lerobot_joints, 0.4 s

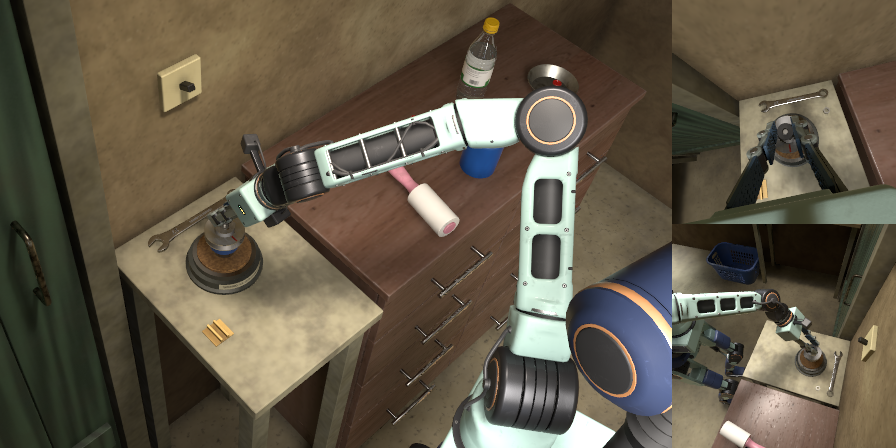R joints -114 -46 -105 116 -90 43 -109, 605 -102 1033, 57 -12 -81, -21 -98 -1, 26. Torso joints 388. Camera 82 629 2141, 25 -58 -78, -86 -51 10
{"j1.pos": -114.1, "j2.pos": -46.0, "j3.pos": -104.6, "j4.pos": 116.2, "j5.pos": -90.2, "j6.pos": 42.5, "j7.pos": -109.1, "grip.pos": 19, "t1.pos": 388.3}

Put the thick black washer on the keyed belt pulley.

{"j1.pos": -114.7, "j2.pos": -46.4, "j3.pos": -105.4, "j4.pos": 116.2, "j5.pos": -91.3, "j6.pos": 42.3, "j7.pos": -108.2, "grip.pos": 9, "t1.pos": 388.3}
